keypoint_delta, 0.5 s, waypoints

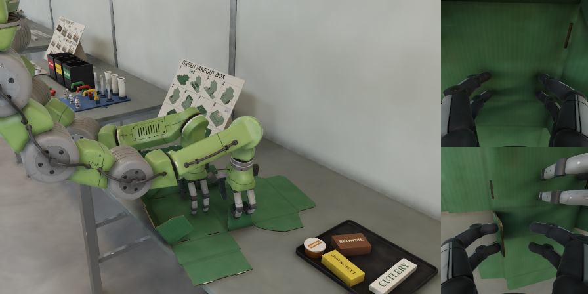R 49 664 1032, -8 98 20, -38 -22 90, 46, tips 19 -32 131, 18 31 131, -18 31 131, -18 -31 131. L -71 705 1116, 1 100 0, -39 1 92, 80, tips 18 48 147, 18 -48 147, -18 -48 146, -18 48 146. Base. Camera 1522, 1 42 91, 100 -1 0

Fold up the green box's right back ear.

R480539553499499502502502494t500501500i500500500m500500500r500501500 L499519500494500505497501497t500500500i500495501r500489501 B500500500
